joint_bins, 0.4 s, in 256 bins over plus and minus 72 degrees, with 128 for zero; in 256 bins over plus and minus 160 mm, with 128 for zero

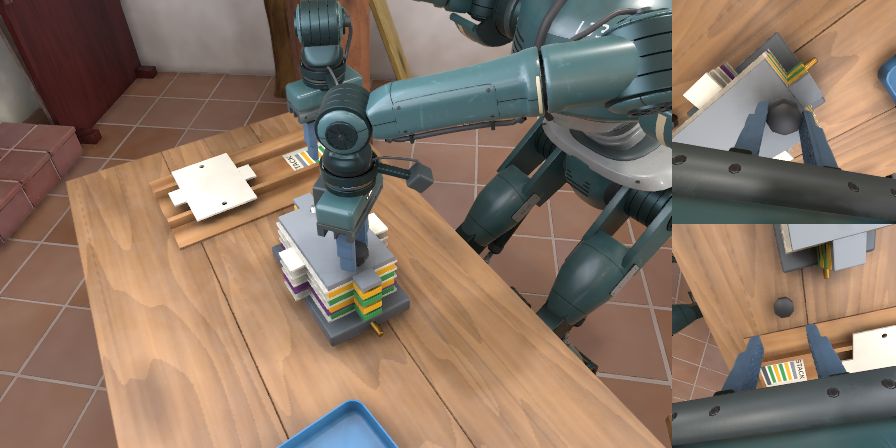R joints 103 31 -91 93 -79 95 -27, 475 -113 144, 1 -1 -100, 100 -1 1, 48. L joints 121 13 -131 68 -49 75 168, 557 109 133, 0 0 -100, 78 62 0, 35. Torso joints 245. Base. Camera 800 568 671, -32 -66 -68, -87 48 -7

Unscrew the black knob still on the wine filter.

128 128 128 128 128 128 128 112 128 128 128 128 128 128 128 108 128 128 128 128
